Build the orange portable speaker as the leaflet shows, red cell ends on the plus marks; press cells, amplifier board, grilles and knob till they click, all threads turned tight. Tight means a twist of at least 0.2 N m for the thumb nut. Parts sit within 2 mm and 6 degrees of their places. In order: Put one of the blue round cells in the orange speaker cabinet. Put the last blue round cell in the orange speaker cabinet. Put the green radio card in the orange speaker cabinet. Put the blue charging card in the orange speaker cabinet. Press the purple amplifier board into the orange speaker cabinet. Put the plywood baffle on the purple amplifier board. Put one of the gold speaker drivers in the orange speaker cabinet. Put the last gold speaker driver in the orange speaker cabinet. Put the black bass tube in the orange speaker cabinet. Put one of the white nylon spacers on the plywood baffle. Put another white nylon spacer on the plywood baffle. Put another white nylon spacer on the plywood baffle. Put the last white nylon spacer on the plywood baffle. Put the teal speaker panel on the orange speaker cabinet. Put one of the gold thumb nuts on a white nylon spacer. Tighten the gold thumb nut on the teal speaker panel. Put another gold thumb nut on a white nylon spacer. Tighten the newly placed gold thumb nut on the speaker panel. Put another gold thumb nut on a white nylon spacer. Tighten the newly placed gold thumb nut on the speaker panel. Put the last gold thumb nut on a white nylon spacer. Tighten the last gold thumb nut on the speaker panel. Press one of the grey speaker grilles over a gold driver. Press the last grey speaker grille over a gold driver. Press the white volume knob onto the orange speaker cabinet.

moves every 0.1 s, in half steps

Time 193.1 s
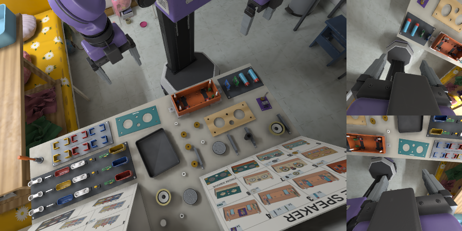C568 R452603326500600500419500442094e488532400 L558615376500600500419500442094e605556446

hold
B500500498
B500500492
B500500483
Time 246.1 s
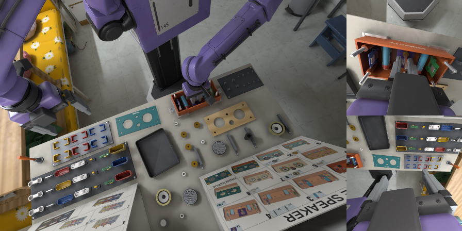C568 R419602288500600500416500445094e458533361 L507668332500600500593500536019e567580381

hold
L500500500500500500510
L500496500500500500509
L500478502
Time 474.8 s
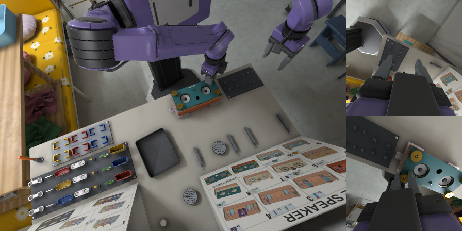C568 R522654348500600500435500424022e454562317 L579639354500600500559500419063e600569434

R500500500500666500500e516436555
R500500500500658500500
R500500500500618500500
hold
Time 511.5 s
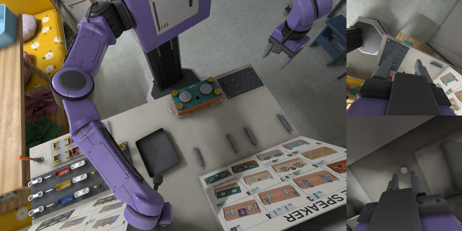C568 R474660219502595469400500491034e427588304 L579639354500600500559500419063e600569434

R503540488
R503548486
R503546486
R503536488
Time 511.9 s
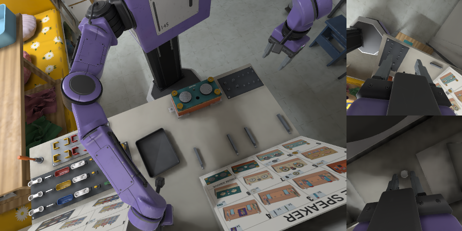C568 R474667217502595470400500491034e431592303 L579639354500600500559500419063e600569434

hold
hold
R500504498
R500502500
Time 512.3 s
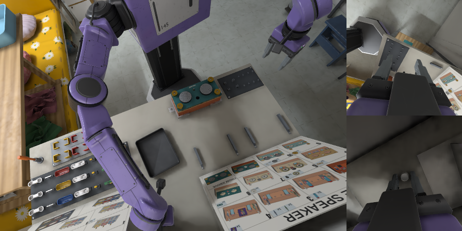C568 R474669216503595470400500491034e432594303 L579639354500600500559500419063e600569434

hold
R500500500500500498466
hold
hold
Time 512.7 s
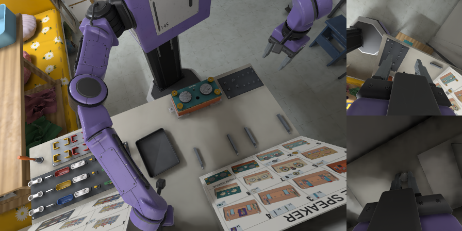C568 R474670216503595470400500491021e432595303 L579639354500600500559500419063e600569434

hold
hold
hold
R500480510
R499458522
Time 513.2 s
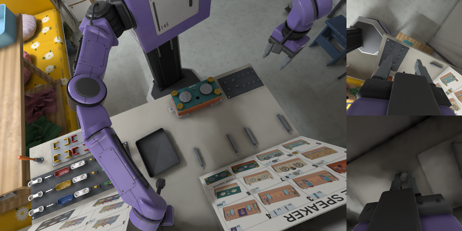C568 R474669217503595470400501491021e432594303 L579639354500600500559500419063e600569434

R503434550
R509424578500496500500e425430516
R516434600500474500500e409442520
R524450612502450500500e404462525
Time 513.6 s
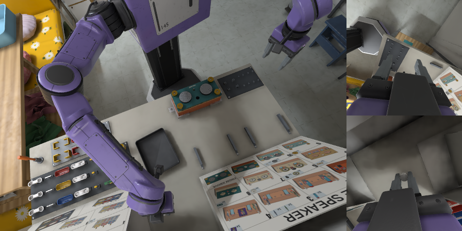C568 R476658228505595469401500485021e421584305 L579639354500600500559500419063e600569434

R528466621502436500500e408478526
R534474631502432500500e416490526
R536476638502432500500
R539476642500434500500
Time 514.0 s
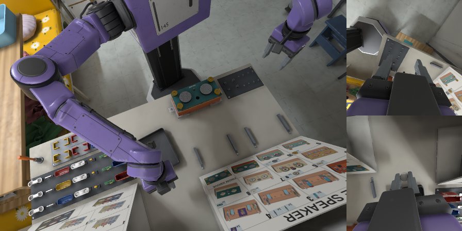C568 R481654248515595473413500451021e407581309 L579639354500600500559500419063e600569434

R539476644500434500500
R537476644502436500500
R537478644502436500500
R537478644502436500500
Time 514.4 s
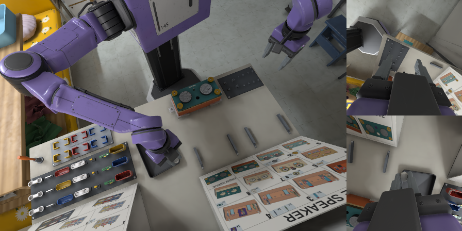C568 R487650270523595479434500425021e399581313 L579639354500600500559500419063e600569434

R537478644502434500500e475506513
R537476644502434500500e484504509
R537476644502434500500e491502504
R537476644500434500500 L500500500
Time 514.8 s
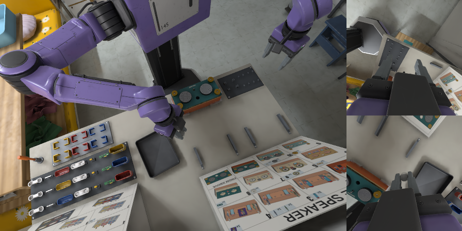C568 R493646292529595489464500407021e396581315 L579639354500600500559500419063e600569434

R537478644502436500500
R537478644502436500500
R537478644502436500500
R535478641502434500500
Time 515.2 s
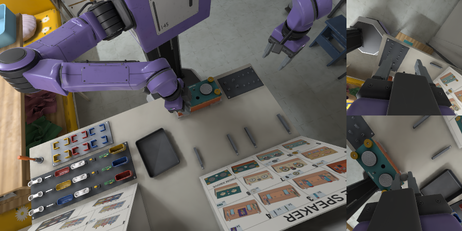C568 R498643314531595499497500400021e398579314 L579639354500600500559500419063e600569434

R534480631500430500500e542482485
R530488620500428500500e547486484
R526512602502444500500
R521536587
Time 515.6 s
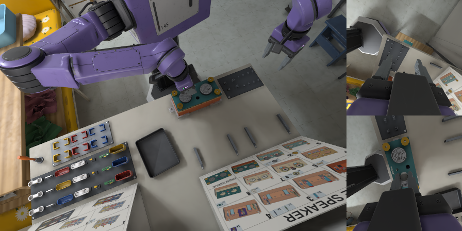C568 R503642332529595509531500405021e405576312 L579639354500600500559500419063e600569434

R515550561502484498500
R508552535
R503536515
hold
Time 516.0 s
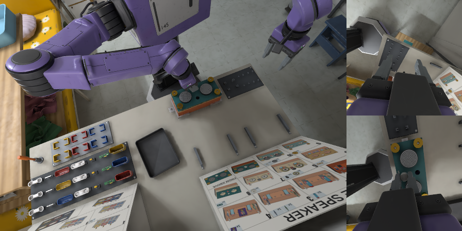C568 R505649338529595511535500406021e410576310 L579639354500600500559500419063e600569434

hold
R500502502
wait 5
R500502500
R500506498
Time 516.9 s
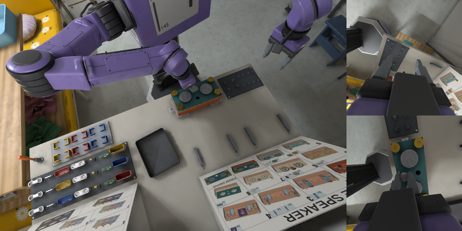C568 R505650338529595511535500406021e410576310 L579639354500600500559500419063e600569434

R500510498
R500512498
R500512500
R500510500
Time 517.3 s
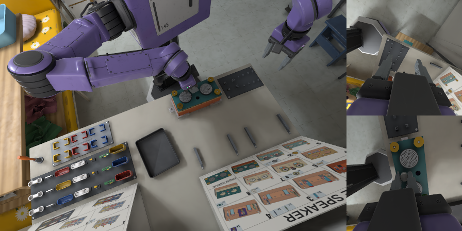C568 R505651338529595511535500406021e411577310 L579639354500600500559500419063e600569434

R500510500
hold
R500500500
hold
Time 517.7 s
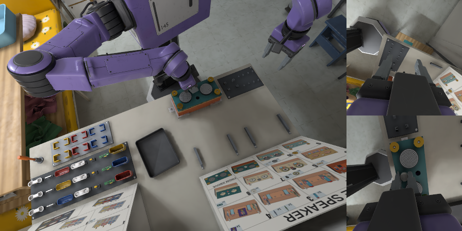C568 R505651338529595511535500406021e411577310 L579639354500600500559500419063e600569434

hold
hold
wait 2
R500496500
R500492500
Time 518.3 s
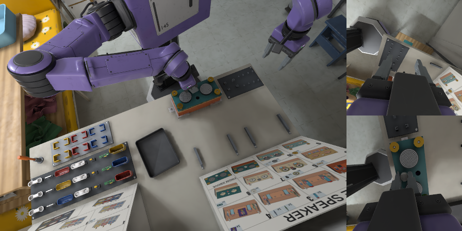C568 R505651338529595511535500406021e411577310 L579639354500600500559500419063e600569434

hold
hold
hold
R498498500
hold
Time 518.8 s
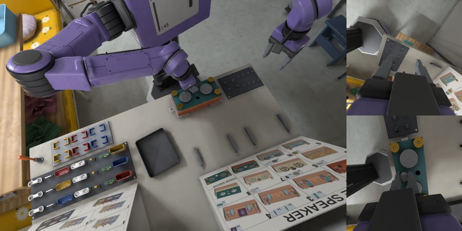C568 R505650338529595511535500406021e411576310 L579639354500600500559500419063e600569434

hold
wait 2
R500502500
R500504502498500500500
R500508502
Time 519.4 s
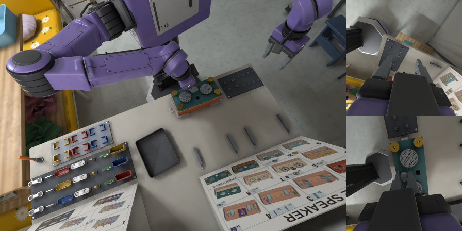C568 R504651338529595511535500406021e410576310 L579639354500600500559500419063e600569434

R500510502
R500510500
R500510500
R500508500
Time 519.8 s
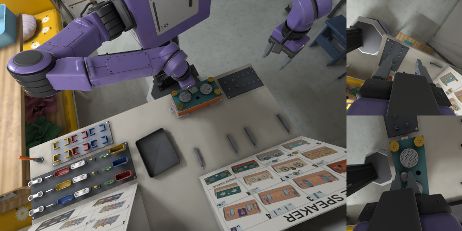C568 R504652338529595510535499406021e411577310 L579639354500600500559500419063e600569434

R500508500
hold
hold
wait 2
R500502500
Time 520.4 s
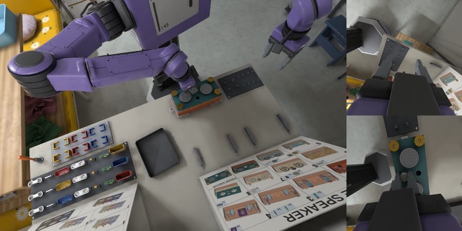C568 R504653338529595510535499406021e411577309 L579639354500600500559500419063e600569434

R500506500
R500510500
R500514500
R500518500
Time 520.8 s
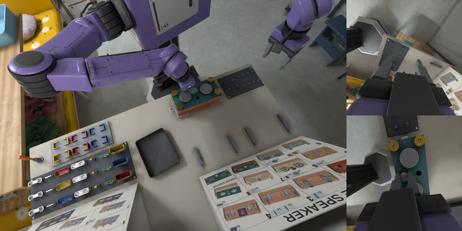C568 R504653338530595510535499406021e411577309 L579639354500600500559500419063e600569434

R500522500
R500524500
hold
R500502498500500500500
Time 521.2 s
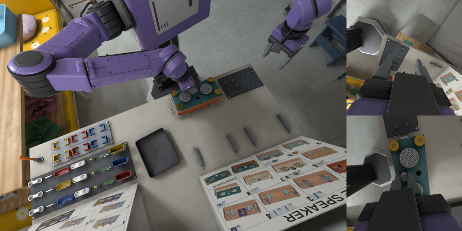C568 R504653338531595510535499406021e411577309 L578639354500600500559500419063e600569434

R500500500502500502500
hold
hold
hold
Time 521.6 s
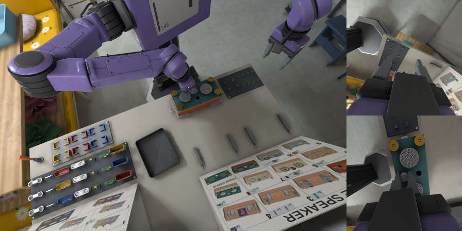C568 R504653338530595510535499406021e411577310 L579639354500600500559500419063e600569434

hold
R500502500500500502510
R500500500500500502509
hold
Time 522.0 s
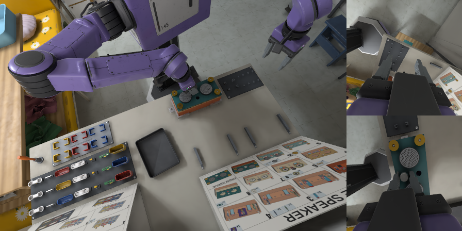C568 R504653338529595510535499406030e411577309 L579639354500600500559500419063e600569434

hold
R500496500
R500478502
R500452500
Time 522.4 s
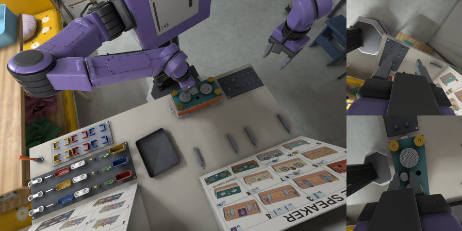C568 R504652338529595510535499406030e411576310 L579639354500600500559500419063e600569434

R492418498
R481396494e455476525
R455394483e427496532
R426408473
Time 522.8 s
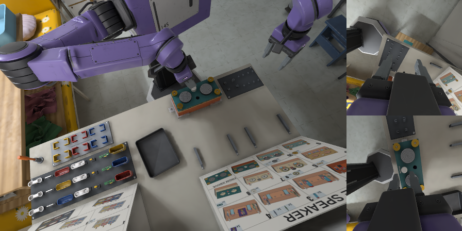C568 R501637336529595510535499406030e405573313 L579639354500600500559500419063e600569434

R402430463
R390446460502500500530
R403464467
R426476475
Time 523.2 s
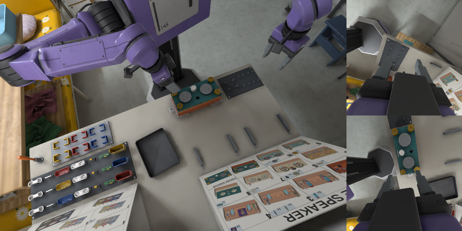C568 R485628331530595510534499406060e387582321 L579639354500600500559500419063e600569434

R456488486
hold
hold
hold
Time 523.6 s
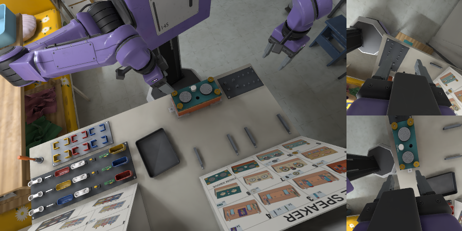C568 R481627329529595511535500406060e382586324 L579639354500600500559500419063e600569434

hold
hold
hold
hold
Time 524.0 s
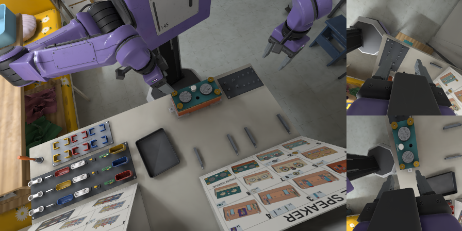C568 R481627329529595511535500406060e382586324 L579639354500600500559500419063e600569434

hold
hold
hold
hold
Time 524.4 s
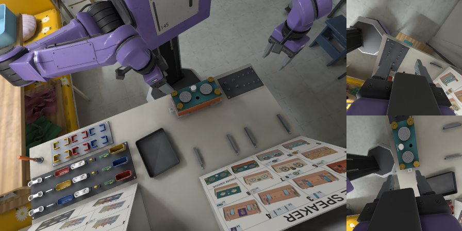C568 R481627329529595511535500406060e382586324 L579639354500600500559500419063e600569434

done
